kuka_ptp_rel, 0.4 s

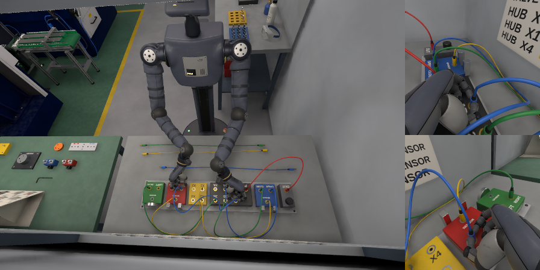R joints 30 6 -43 75 -28 -71 127, 673 -90 57, 64 27 -72, 42 -91 3, 2, tips 20 35 107, 18 57 109, 7 45 62, -10 43 56, -22 42 51. L joints 40 3 -32 56 -30 -74 130, 731 206 67, 65 -3 -76, -9 -100 -4, 2, tips 19 -34 107, 19 -57 108, 7 -46 63, -10 -43 56, -22 -42 51. Torso joints 806. Base. Camera 891 113 1053, -49 -8 -87, -4 100 -8

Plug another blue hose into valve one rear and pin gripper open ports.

R: PTP_REL {A1 0.22, A2 -0.53, A3 0.01, A4 -2.12, A5 -0.29, A6 1.17, A7 0.63}
R: GRIP(0.0)
R: SET_thumb({thumb_x -2.1, thumb_y -21.9, thumb_z 16.1})
R: SET_index({index_x -5.5, index_y 20.0, index_z 16.1})
L: PTP_REL {A1 0.48, A2 -0.53, A3 -0.05, A4 -2.72, A5 -0.38, A6 1.61, A7 1.07}
L: GRIP(0.0)
L: SET_thumb({thumb_x -1.3, thumb_y 21.7, thumb_z 16.0})
L: SET_index({index_x -4.6, index_y -19.2, index_z 15.2})
